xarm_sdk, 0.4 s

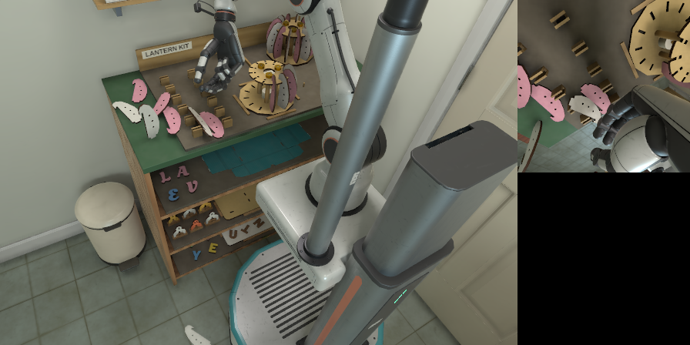R 546 175 1030, -48 81 -34, -21 -48 -85, 14, tips 22 49 176, 33 84 178, 9 84 177, -14 58 94, -31 56 85. Base. Camera -336 526 1699, 55 -37 -75, -49 -87 7
arm.set_servo_cartesian([545.7, 175.5, 1030.0, -111.8, 23.5, 21.5])
arm.set_gripper_position(90)
arm.move_thumb(21.6, 48.7, 176.2)
arm.move_index(33.4, 84.4, 178.1)
arm.move_middle(8.6, 84.3, 177.4)
arm.move_ring(-13.9, 57.5, 94.0)
arm.move_little(-30.6, 55.5, 84.8)
base.move(0.0, 0.0, 0.0)

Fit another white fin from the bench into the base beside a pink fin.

arm.set_servo_cartesian([554.8, 226.6, 1021.4, -137.1, 38.7, -14.1])
arm.set_gripper_position(91)
arm.move_thumb(21.7, 48.5, 176.3)
arm.move_index(33.4, 84.3, 177.3)
arm.move_middle(8.6, 84.4, 177.4)
arm.move_ring(-13.9, 57.6, 93.2)
arm.move_little(-30.3, 55.4, 84.5)
base.move(0.1, -0.1, 0.0)
